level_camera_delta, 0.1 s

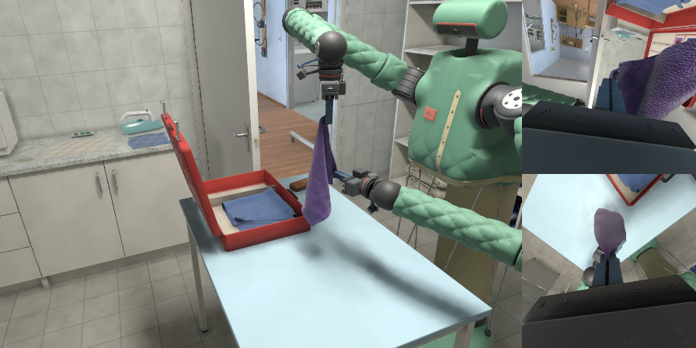R 191 326 1109, 0 100 0, 15 0 99, 3. L 237 526 1144, -52 5 86, -86 0 -52, 2. Base. Camera 808, -2 41 91, 100 4 0

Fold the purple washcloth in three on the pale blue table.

R500500500500500500497 L500500500500500500498 B500500500
